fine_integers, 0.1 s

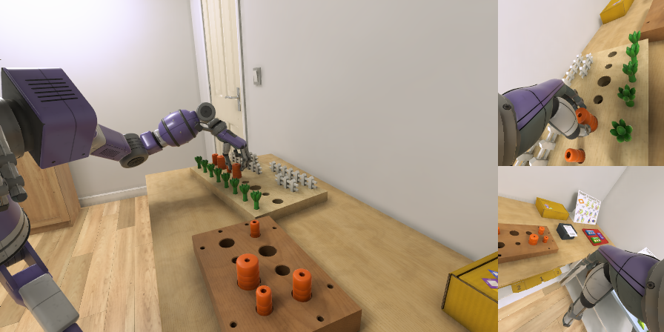R 355 16 282, 0 0 -100, 100 0 0, 96, tips 15 -12 123, 21 106 124, 4 106 125, -13 107 122. L 220 680 75, 0 0 -100, -94 -33 0, 29, tips 15 -25 124, 24 -70 125, 6 -69 125, -10 -40 66. Base. Camera 781 -59 391, -53 78 -32, 84 55 -5
35487,1599,28237,22202,22208,5,9600,1494,-1202,12307,2112,10563,12425,395,10631,12533,-1255,10666,12163,21960,68048,7482,25568,-18181,7,2903,1535,-2504,12446,2426,-6955,12526,582,-6860,12532,-980,-4019,6598,0,0,0

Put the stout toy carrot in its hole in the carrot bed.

35492,1597,28235,22204,22209,5,9600,1492,-1200,12307,2112,10562,12425,393,10631,12533,-1256,10666,12164,21965,68065,7449,25580,-18180,3,1320,1435,-2504,12446,2326,-6955,12525,682,-6860,12532,-982,-4018,6608,-6,-15,1
